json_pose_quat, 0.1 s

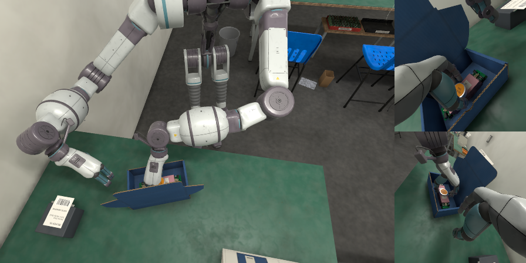R 585 -541 167, 0 0 -100, 63 77 0, 49, tips 22 23 153, 30 93 154, 6 93 154. L 613 -343 56, 1 2 -100, -95 30 0, 57, tips 21 -20 153, 30 -97 154, 6 -97 155. Base. Camera 897 -195 930, -50 6 -86, 15 99 -2
{"right": {"position": [0.585, -0.541, 0.167], "rotation": [0.000, 0.336, 0.942, 0.000], "gripper": 0.049, "thumb": [0.022, 0.023, 0.153], "index": [0.030, 0.093, 0.154], "middle": [0.006, 0.093, 0.154]}, "left": {"position": [0.613, -0.343, 0.056], "rotation": [0.008, -0.591, 0.807, 0.004], "gripper": 0.057, "thumb": [0.021, -0.020, 0.153], "index": [0.030, -0.097, 0.154], "middle": [0.006, -0.097, 0.155]}, "base": [0.000, 0.000, 0.000]}

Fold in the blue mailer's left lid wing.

{"left": {"position": [0.613, -0.343, 0.066], "rotation": [0.005, -0.592, 0.806, 0.005], "thumb": [0.022, -0.020, 0.153], "index": [0.030, -0.097, 0.155]}}
